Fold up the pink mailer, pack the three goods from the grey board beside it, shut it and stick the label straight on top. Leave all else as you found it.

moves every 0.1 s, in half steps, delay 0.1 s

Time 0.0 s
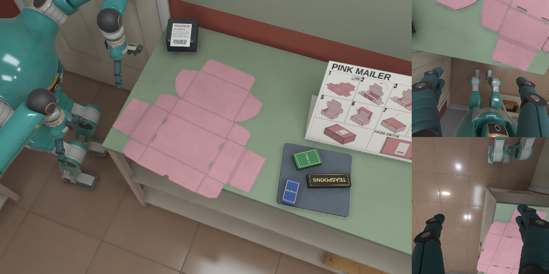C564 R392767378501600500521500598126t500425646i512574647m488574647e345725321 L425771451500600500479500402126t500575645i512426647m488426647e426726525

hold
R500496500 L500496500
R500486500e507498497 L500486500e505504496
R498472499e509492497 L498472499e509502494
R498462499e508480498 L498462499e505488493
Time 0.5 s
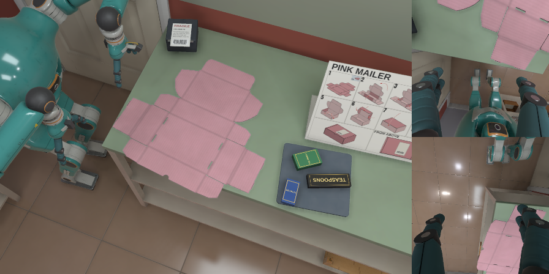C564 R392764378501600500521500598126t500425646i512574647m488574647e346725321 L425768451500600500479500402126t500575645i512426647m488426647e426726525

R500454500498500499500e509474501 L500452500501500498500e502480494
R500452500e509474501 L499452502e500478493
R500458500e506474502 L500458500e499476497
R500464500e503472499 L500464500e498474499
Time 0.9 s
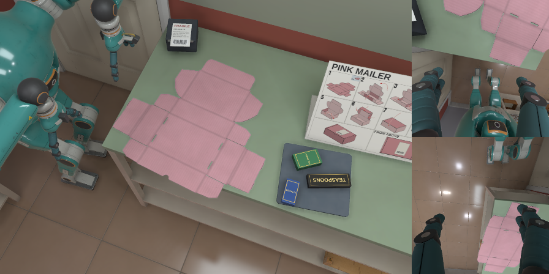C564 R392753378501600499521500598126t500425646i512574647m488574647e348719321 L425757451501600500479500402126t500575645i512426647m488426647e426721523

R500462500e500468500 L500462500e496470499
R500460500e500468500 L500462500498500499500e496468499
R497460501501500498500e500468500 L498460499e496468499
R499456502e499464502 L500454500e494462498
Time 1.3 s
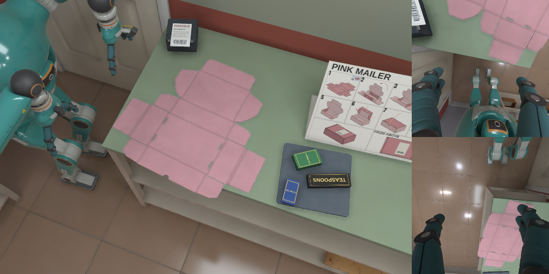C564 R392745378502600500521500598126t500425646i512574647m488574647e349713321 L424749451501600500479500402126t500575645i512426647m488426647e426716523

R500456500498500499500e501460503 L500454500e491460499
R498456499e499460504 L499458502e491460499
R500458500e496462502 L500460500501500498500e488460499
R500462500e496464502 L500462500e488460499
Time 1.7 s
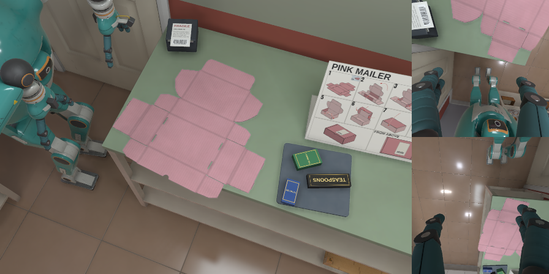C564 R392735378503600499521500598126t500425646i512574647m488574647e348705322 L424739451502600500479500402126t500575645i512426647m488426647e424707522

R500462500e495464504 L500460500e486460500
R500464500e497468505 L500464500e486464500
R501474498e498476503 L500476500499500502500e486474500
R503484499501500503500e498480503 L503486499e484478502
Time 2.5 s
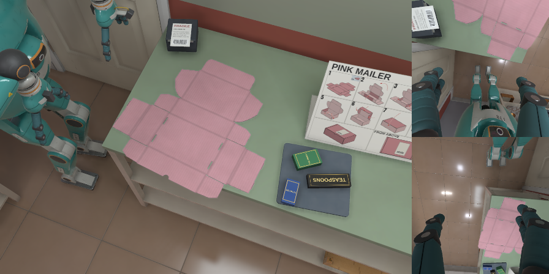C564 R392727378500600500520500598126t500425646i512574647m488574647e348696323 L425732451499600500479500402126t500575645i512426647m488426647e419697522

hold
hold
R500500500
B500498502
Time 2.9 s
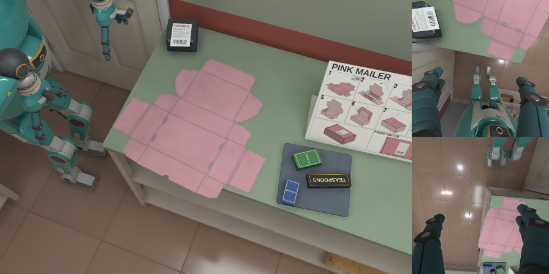C564 R392727378501600500520500598126t500425646i512574647m488574647e348696323 L425731451500600500479500402126t500575645i512426647m488426647e419696522

B500496503
L498498499 B500495504
B501494505
R500498500 B501492507
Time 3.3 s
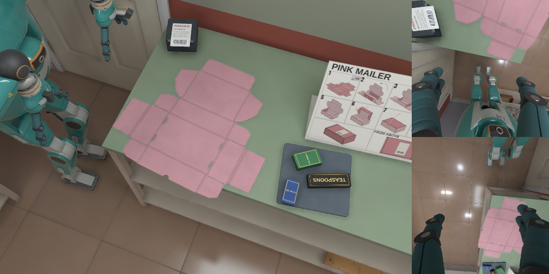C564 R393727377501600500520500598126t500425646i512574647m488574647e349696322 L424731451500600500480500402126t500575645i512426647m488426647e419696521

B501490509
B501489510
B501487511
B500486512
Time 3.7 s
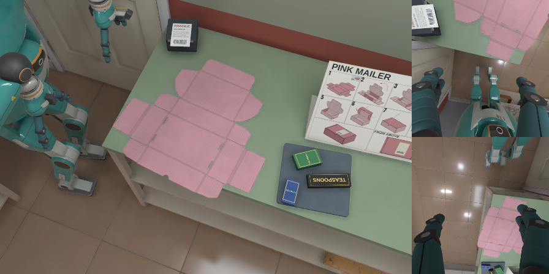C564 R395727375501600500517500599126t500425646i512574647m488574647e352696319 L424731449500600500483500401126t500575645i512426647m488426647e417696520

B501485513
B501483514
B501482516
B502480517
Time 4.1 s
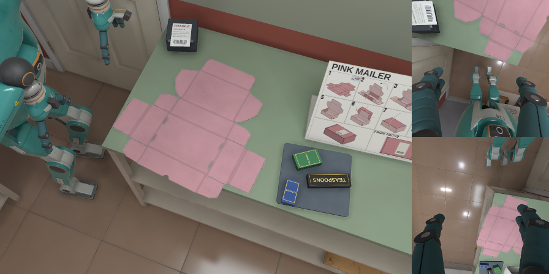C564 R397727371501600500513500599126t500425646i512574647m488574647e357696314 L423731447500600500487500401126t500575645i512426647m488426647e413696517

B502479518
B502478519
B502477520
B502475522
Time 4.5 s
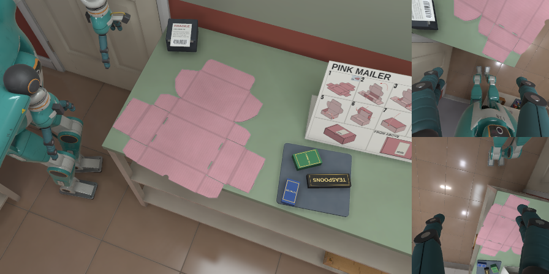C564 R401727366501600500506500600126t500425646i512574647m488574647e366696306 L423731443500600500493500400126t500575645i512426647m488426647e407696512

B502474523
B502473523
B502472524
B502471525
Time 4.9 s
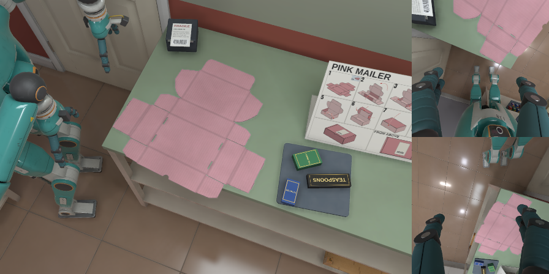C564 R405727361501600500500500600126t500425646i512574647m488574647e372696300 L422731439500600500500500400126t500575645i512426647m488426647e403696508

B502469526
B503468527
B503467528
B503467529
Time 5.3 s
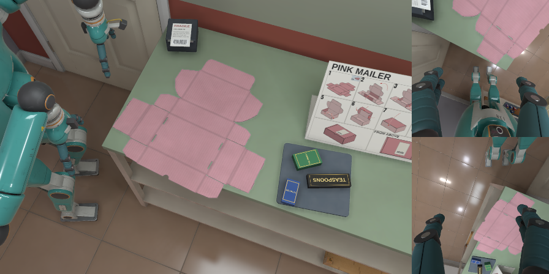C564 R411727355501600500492500600126t500425646i512574647m488574647e383696291 L421731434500600500508500400126t500575645i512426647m488426647e397696502

B503466530
B503465530
B503464531
B503464531
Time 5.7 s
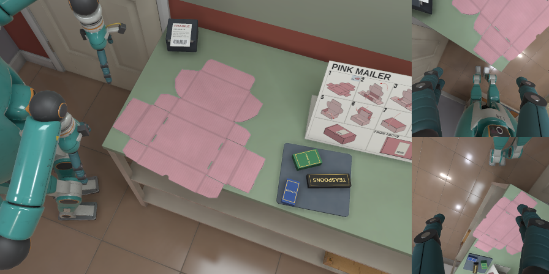C564 R420727348501600500481500598126t500425646i512574647m488574647e400696281 L421731428500600500518500402126t500575645i512426647m488426647e390696492

B503463532
B504462533
B504462533
B503461534
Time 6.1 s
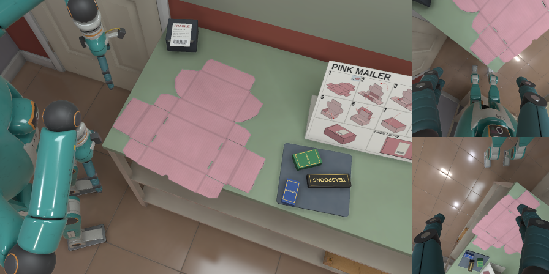C564 R427726343501600500473500596126t500425646i512574647m488574647e411696276 L422731423500600500527500404126t500575645i512426647m488426647e385696485

B503461534
B504461534
B504460534
B504460535
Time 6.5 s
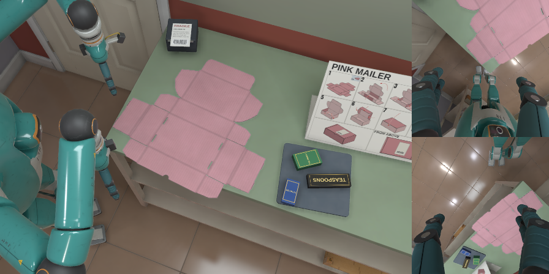C564 R438726338501600500462500592126t500425646i512574647m488574647e433696268 L423731417500600500538500407126t500575645i512426647m488426647e379696472

B504460535
B503459535
B503459535
B504459535
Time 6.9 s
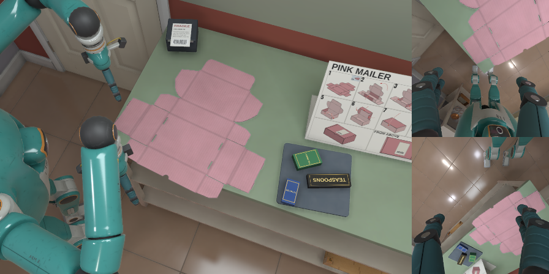C564 R447727334501600500453500588126t500425646i512574647m488574647e446696265 L425731411500600500546500411126t500575645i512426647m488426647e376696464

B504460535
B504460535
B504460534
B503460534
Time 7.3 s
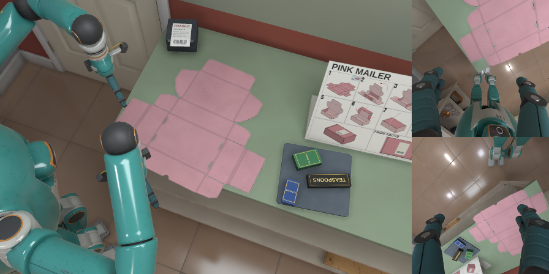C564 R458727331501600500444500583126t500425646i512574647m488574647e464696262 L428731406500600500556500417126t500575645i512426647m488426647e373696452

B503460534
B504461534
B504461534
B504461534
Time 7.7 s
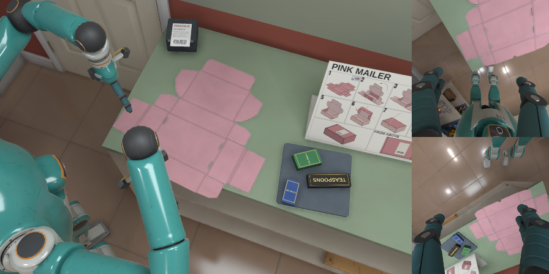C564 R469726329501600500436500576126t500425646i512574647m488574647e482696261 L431730400500600500564500423126t500575645i512426647m488426647e372696441

B503462533
B503462533
B503463532
B503464531
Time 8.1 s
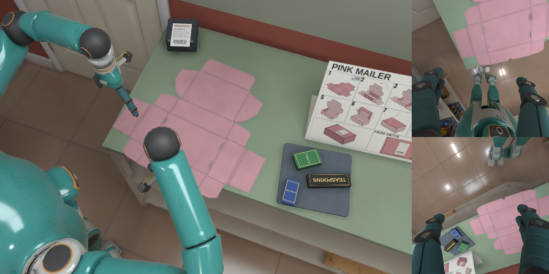C564 R480726328501600500427500569126t500425646i512574647m488574647e504696263 L435730394500600500573500431126t500575645i512426647m488426647e371696427

B503464531
B503465531
B503466530
B503467528
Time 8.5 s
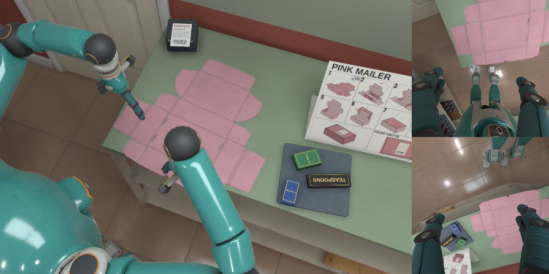C564 R489727329501600500422500562126t500425646i512574647m488574647e516696265 L438731391500600500578500437126t500575645i512426647m488426647e372696419

B503467528
B503468527
B503470526
B502471525
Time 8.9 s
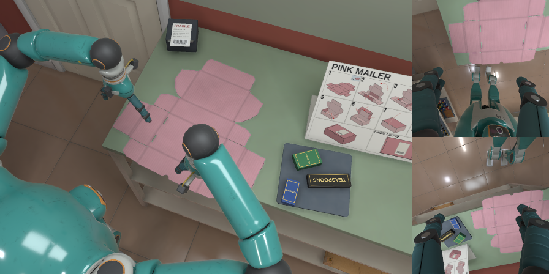C564 R498727330501600500417500555126t500425646i512574647m488574647e530696269 L442731387500600500583500444126t500575645i512426647m488426647e374696410

B502472525
B502473524
B502474522
B502475521
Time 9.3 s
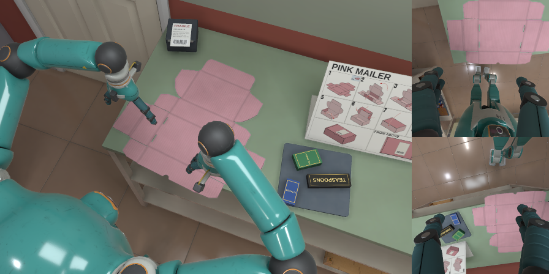C564 R505727332501600500413500549126t500425646i512574647m488574647e542696273 L445731385500600500587500451126t500575645i512426647m488426647e375696402

B502476520
B502477520
B502479518
B501481517
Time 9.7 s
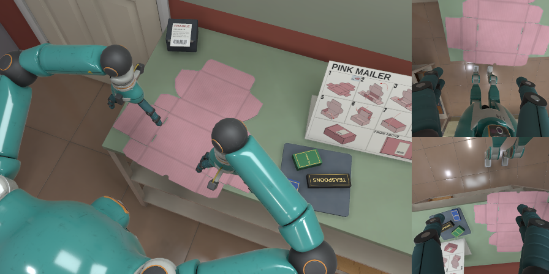C564 R512727333500600501410500544126t500425646i512574647m488574647e553696277 L448731382500600500590500456126t500575645i512426647m488426647e378696395

B501482516
B501483515
B501484513
B501486512
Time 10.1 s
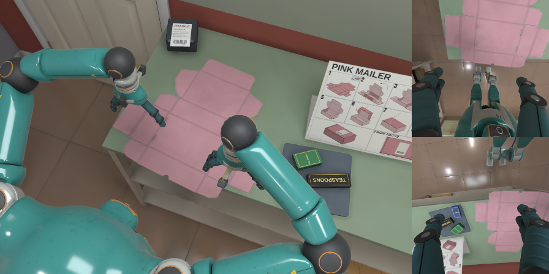C564 R516727335500600501408500539126t500425646i512574647m488574647e560696281 L450731381500600500592500460126t500575645i512426647m488426647e380696390

B501487511
B501489510
B501490508
B501492507
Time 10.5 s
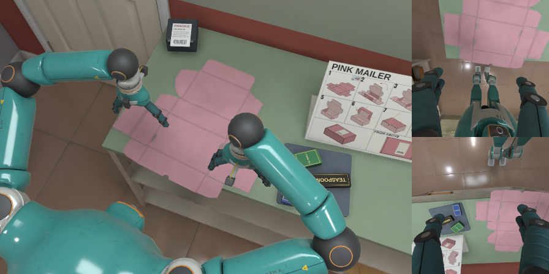C564 R519727336500600501407500536126t500425646i512574647m488574647e565696284 L452731380500600500593500463126t500575645i512426647m488426647e381696387

B500494506
B500495504
B500496503
hold
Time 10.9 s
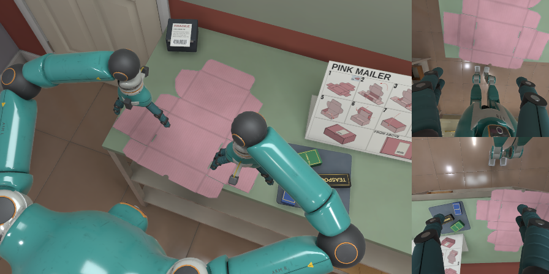C564 R521726337500600501406500535126t500425646i512574647m488574647e568696285 L453731380500600500594500465126t500575645i512426647m488426647e382696385

hold
hold
hold
hold
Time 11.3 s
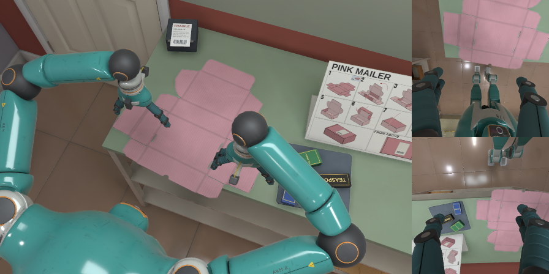C564 R521727337500600501406500535126t500425646i512574647m488574647e568696285 L453731380500600500594500465126t500575645i512426647m488426647e382696385

hold
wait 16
L501500498
L503502495497500498500
L506506487491500496500
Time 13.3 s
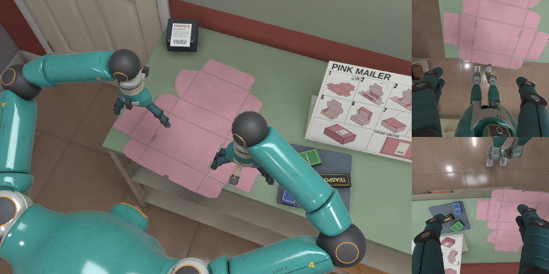C564 R521727337500600501406500535126t500425646i512574647m488574647e568696285 L453731379500600500594500465126t500575645i512426647m488426647e382696385

L509510480485498494500
L514512473478498490500e493514503
L516512465473496486500e491518503
L519510457469494486500e489524505
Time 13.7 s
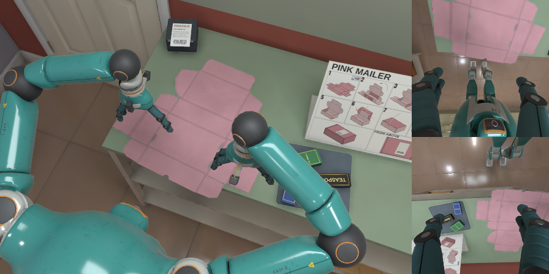C564 R521727337500600501406500535126t500425646i512574647m488574647e568696285 L455732375505599489594492466126t500575645i512426647m488426647e382699385

L523506453461494486500e491528506
L526498448456492482500e489532505
L527490446450488481500e485536504
L528480444445484482500e483540503
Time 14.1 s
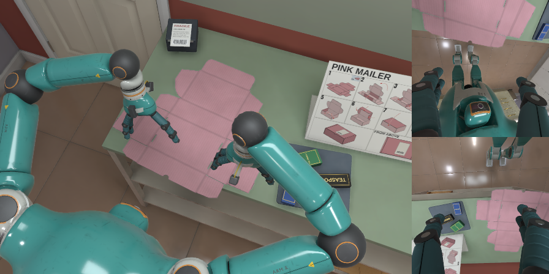C564 R521726337500600501406500535126t500425646i512574647m488574647e568696285 L461733362519589458593470479126t500575645i512426647m488426647e379707386

L529470447439482480500e482546502
L530454455434480479500e480546501
L531444468429476483500e478550500
L530432484424472484500e477554499
